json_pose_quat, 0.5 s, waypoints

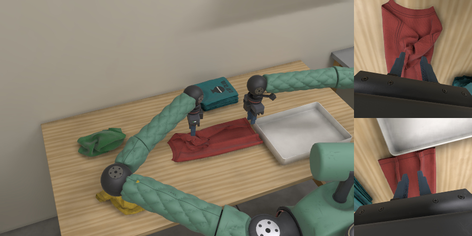R 693 -57 107, 0 0 -100, -100 0 0, 22. L 732 228 104, 0 0 -100, 97 -23 0, 36. Base. Camera -450 739 1389, 68 -25 -68, -35 -94 -1
{"right": {"position": [0.693, -0.057, 0.107], "rotation": [0.001, 0.707, -0.707, 0.001], "gripper": 0.022}, "left": {"position": [0.732, 0.228, 0.104], "rotation": [0.000, 0.784, 0.621, 0.001], "gripper": 0.036}, "base": [0.000, 0.000, 0.000]}

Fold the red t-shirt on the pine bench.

{"left": {"position": [0.763, 0.255, 0.063], "rotation": [-0.001, 0.933, 0.361, -0.001]}}
